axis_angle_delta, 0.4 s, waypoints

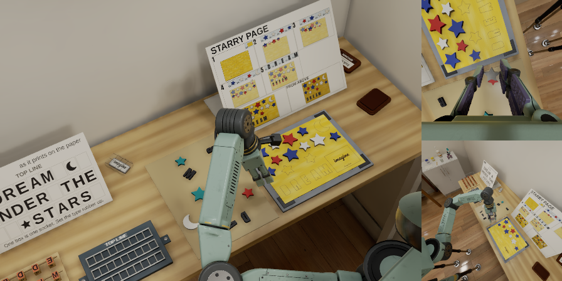R 652 -41 942, -16 -26 -95, -85 52 0, 32. Base. Camera 112 531 2147, 48 -36 -80, -65 -76 -5

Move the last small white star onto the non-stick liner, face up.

position: 0.3 7.4 1.2; rotation: -0.57 0.21 0.79 28.3; gripper: 3.0
base: 0.0 0.0 0.0
